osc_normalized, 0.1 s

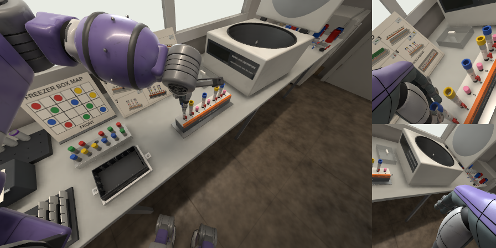R 358 -352 1114, 0 0 -100, 100 0 0, 96, tips 15 -12 123, 21 106 124, 4 106 125, -13 107 122. L 495 90 913, -1 -1 -100, -94 -35 1, 12, tips 15 -33 125, 23 -60 125, 6 -60 125, -10 -43 56. Base. Head 12 54. Camera 174 15 1246, 57 12 -81, 21 -98 0

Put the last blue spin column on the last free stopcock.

[0.000, 0.000, 0.000, 0.000, 0.000, 0.000, -1.00, 0.000, 0.000, 0.000, 0.000, 0.000, 0.000, 0.000, 0.000, 0.000, 0.000, 0.000, 0.000, -0.002, 0.000, -0.021, -0.005, 0.003, 0.000, 1.00, 0.000, 0.000, 0.000, 0.000, 0.000, 0.000, 0.000, 0.000, 0.000, 0.000, 0.000, 0.000, 0.000, 0.000, 0.000, 0.000, 0.000]
